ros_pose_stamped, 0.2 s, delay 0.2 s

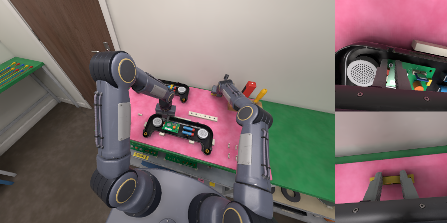R 811 -140 36, 57 -1 -82, -2 -100 0, 31. L 469 159 51, 0 0 -100, 12 -99 0, 13. Base. Camera 46 21 716, 58 17 -80, 29 -96 0
right_pose: {position: {x: 0.8115, y: -0.1404, z: 0.0361}, orientation: {x: 0.953, y: -0.009, z: 0.301, w: 0.001}}
right_gripper: {position: 0.0309}
left_pose: {position: {x: 0.4686, y: 0.1593, z: 0.0513}, orientation: {x: -0.998, y: -0.061, z: 0.002, w: 0.000}}
left_gripper: {position: 0.0131}
base: {forward: 0.0000, left: 0.0000, turn_left: 0.000}

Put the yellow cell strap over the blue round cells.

right_pose: {position: {x: 0.7726, y: -0.1240, z: 0.0562}, orientation: {x: 0.951, y: 0.078, z: 0.300, w: -0.026}}
right_gripper: {position: 0.0256}
left_pose: {position: {x: 0.4784, y: 0.1744, z: 0.0716}, orientation: {x: -0.999, y: 0.033, z: 0.002, w: 0.000}}
left_gripper: {position: 0.0216}
